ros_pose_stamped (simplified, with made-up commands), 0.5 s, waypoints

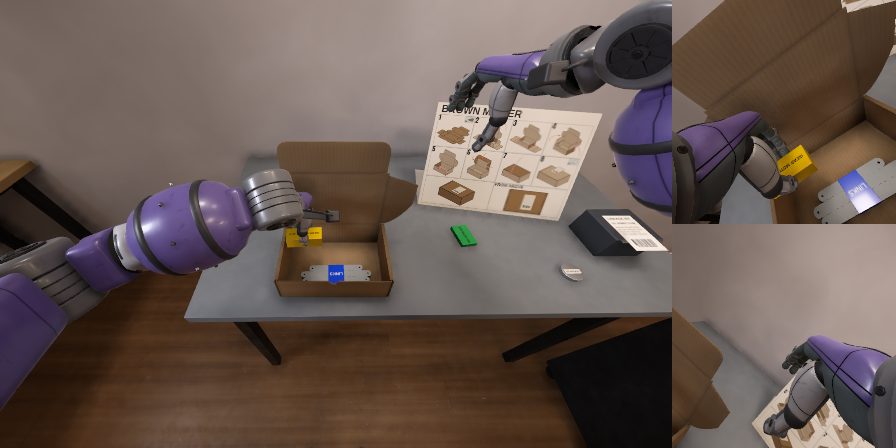R 534 -222 1177, 30 6 -95, 93 20 30, 76, tips 14 1 124, 21 92 125, 4 92 125, -13 93 122. L 483 68 950, 0 -2 -100, -100 -1 0, 28, tips 15 -22 124, 21 -65 125, 4 -65 126, -13 -64 122. Base. Head 0 49. Camera 137 0 1371, 66 0 -75, 0 -100 0
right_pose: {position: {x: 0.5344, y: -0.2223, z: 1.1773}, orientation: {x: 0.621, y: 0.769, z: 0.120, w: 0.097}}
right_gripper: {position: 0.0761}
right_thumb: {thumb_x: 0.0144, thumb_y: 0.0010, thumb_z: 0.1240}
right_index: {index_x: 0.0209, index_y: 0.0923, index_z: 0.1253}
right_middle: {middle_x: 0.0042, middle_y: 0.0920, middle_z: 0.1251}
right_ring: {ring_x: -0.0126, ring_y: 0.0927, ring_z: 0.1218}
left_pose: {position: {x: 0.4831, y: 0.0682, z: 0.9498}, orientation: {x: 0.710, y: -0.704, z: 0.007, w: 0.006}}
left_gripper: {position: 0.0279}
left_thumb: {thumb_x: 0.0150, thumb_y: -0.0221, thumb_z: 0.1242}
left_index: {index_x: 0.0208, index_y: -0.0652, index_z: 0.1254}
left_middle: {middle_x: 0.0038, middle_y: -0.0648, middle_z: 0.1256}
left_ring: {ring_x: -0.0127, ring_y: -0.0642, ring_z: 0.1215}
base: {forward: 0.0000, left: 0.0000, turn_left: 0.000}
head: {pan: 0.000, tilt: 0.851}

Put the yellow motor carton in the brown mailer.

right_pose: {position: {x: 0.5344, y: -0.2219, z: 1.1771}, orientation: {x: 0.621, y: 0.769, z: 0.120, w: 0.097}}
right_thumb: {thumb_x: 0.0145, thumb_y: 0.0011, thumb_z: 0.1240}
right_index: {index_x: 0.0209, index_y: 0.0925, index_z: 0.1253}
right_ring: {ring_x: -0.0129, ring_y: 0.0929, ring_z: 0.1218}
left_pose: {position: {x: 0.4931, y: 0.0623, z: 0.8689}, orientation: {x: 0.707, y: -0.707, z: 0.006, w: 0.007}}
left_gripper: {position: 0.0131}
left_thumb: {thumb_x: 0.0147, thumb_y: -0.0541, thumb_z: 0.1133}
left_index: {index_x: 0.0203, index_y: -0.0478, index_z: 0.1195}
left_middle: {middle_x: 0.0040, middle_y: -0.0541, middle_z: 0.1218}
left_ring: {ring_x: -0.0122, ring_y: -0.0592, ring_z: 0.1199}
base: {forward: 0.0001, left: 0.0002, turn_left: 0.000}
